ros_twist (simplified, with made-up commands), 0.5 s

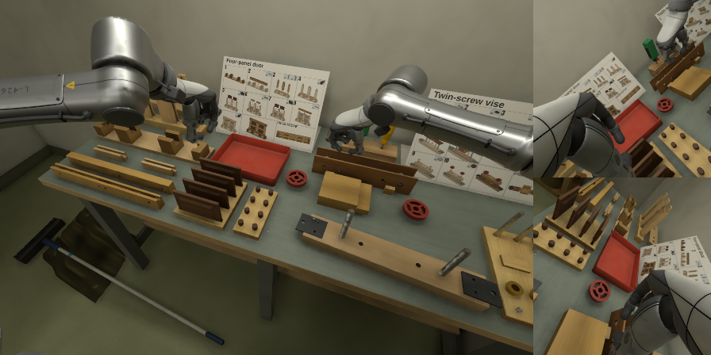R 723 -100 996, 8 -19 -98, 42 90 -14, 7, tips 17 34 122, 18 69 123, 7 47 80, -10 43 71. L 575 240 1117, -1 -1 -100, -94 34 1, 5, tips 17 -35 123, 19 -67 124, 7 -47 80, -11 -43 71. Base. Head 11 46. Camera 136 16 1469, 68 13 -72, 18 -98 0

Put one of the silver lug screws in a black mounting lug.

right_twist: {linear: {x: -0.026, y: 0.019, z: -0.012}, angular: {x: 0.06, y: 0.10, z: -0.72}}
right_gripper: {position: 0.008}
right_thumb: {thumb_x: 0.000, thumb_y: 0.000, thumb_z: 0.000}
right_index: {index_x: 0.000, index_y: 0.000, index_z: 0.000}
right_middle: {middle_x: 0.000, middle_y: 0.000, middle_z: 0.000}
right_ring: {ring_x: 0.000, ring_y: 0.000, ring_z: 0.000}
left_twist: {linear: {x: 0.000, y: 0.000, z: 0.000}, angular: {x: 0.00, y: 0.00, z: 0.00}}
left_gripper: {position: 0.005}
left_thumb: {thumb_x: 0.000, thumb_y: 0.000, thumb_z: 0.000}
left_index: {index_x: 0.000, index_y: 0.000, index_z: 0.000}
left_middle: {middle_x: 0.000, middle_y: 0.000, middle_z: 0.000}
left_ring: {ring_x: 0.000, ring_y: 0.000, ring_z: 0.000}
cmd_vel: {linear: {x: 0.000, y: 0.000}, angular: {z: 0.000}}
head: {pan: 0.00, tilt: 0.00}
